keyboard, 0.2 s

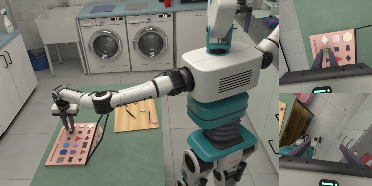R 505 571 1421, 0 100 0, 93 0 37, 128. L -462 923 1091, -6 99 11, 100 7 -5, 22. Base. Camera 963, -5 55 83, 100 8 0

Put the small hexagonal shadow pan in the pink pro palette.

L> f2 s1 x22
